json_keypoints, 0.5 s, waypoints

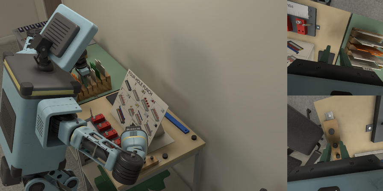R 325 -319 53, 0 0 -100, 1 100 0, 27. L 340 295 181, 1 0 -100, 1 100 0, 31. Base. Camera -168 -1279 1280, 40 69 -60, 85 -53 -4
{"right": {"points": [324.7, -318.9, 173.0, 324.9, -342.0, 52.9, 325.2, -295.3, 53.0]}, "left": {"points": [338.0, 294.6, 301.5, 339.7, 319.9, 181.5, 339.3, 269.4, 181.5]}, "base": [0.0, 0.0, 0.000]}

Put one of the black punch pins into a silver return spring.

{"right": {"points": [324.8, -319.2, 172.9, 325.1, -328.9, 52.9, 325.2, -308.9, 52.9]}, "left": {"points": [338.1, 294.7, 301.5, 339.8, 320.0, 181.5, 339.4, 269.5, 181.5]}, "base": [-0.1, -0.1, 0.000]}
